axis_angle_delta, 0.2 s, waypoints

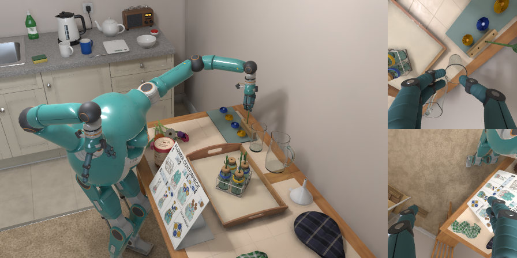R 282 -428 506, 0 0 -100, 0 100 0, 126, tips 0 -75 146, 12 74 147, -12 74 147. L 525 550 280, 13 -3 -99, 5 100 -2, 24, tips 0 21 145, 12 -20 146, -12 -20 147. Base. Camera 1044 -1218 1454, -35 72 -59, 89 46 2

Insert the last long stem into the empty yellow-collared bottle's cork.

right position: 0.0 0.0 0.0
left position: -1.4 4.5 0.6; rotation: -0.10 -0.14 0.99 9.2; gripper: 2.4; thumb: 0.0 0.0 0.0; index: 0.0 0.0 0.0; middle: 0.0 0.0 0.0
